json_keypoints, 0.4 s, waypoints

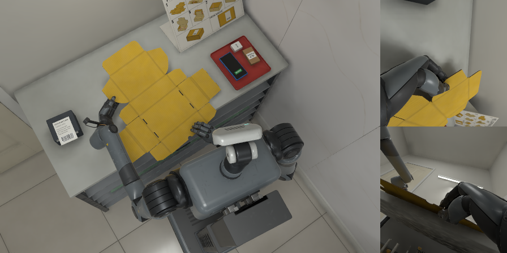R 361 -57 4, 78 61 -10, 7 7 100, 0, tips 17 37 123, 24 51 123, 6 52 124, -13 51 121. L 628 232 86, 62 -78 11, -45 -25 86, 1, tips 17 -38 124, 24 -56 126, 6 -54 124, -13 -52 121. Base. Camera -85 245 1572, 28 -18 -94, -44 -90 4
{"right": {"points": [267.6, -130.5, 16.0, 360.7, -57.4, -5.7, 362.1, -56.0, 14.2], "thumb": [16.7, 37.1, 122.7], "index": [23.9, 51.0, 123.3], "middle": [5.6, 51.6, 124.1], "ring": [-12.9, 51.1, 121.1]}, "left": {"points": [553.8, 325.0, 73.1, 623.7, 229.3, 94.8, 633.3, 234.5, 76.7], "thumb": [17.3, -37.7, 123.8], "index": [24.3, -56.4, 125.7], "middle": [5.6, -54.2, 124.3], "ring": [-13.0, -51.6, 120.9]}, "base": [0.0, 0.0, 0.000]}

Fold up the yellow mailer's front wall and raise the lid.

{"right": {"points": [268.6, -130.6, 15.7, 361.5, -57.4, -7.0, 363.1, -56.1, 12.9], "thumb": [20.8, 64.1, 110.7], "index": [23.0, 40.0, 118.3], "middle": [5.6, 42.5, 119.3], "ring": [-12.9, 44.8, 118.4]}, "left": {"points": [525.3, 317.4, 101.7, 582.4, 215.8, 132.0, 596.9, 222.3, 119.9], "thumb": [20.6, -65.3, 110.6], "index": [22.3, -37.7, 116.4], "middle": [5.6, -43.8, 119.8], "ring": [-13.0, -48.8, 120.9]}}
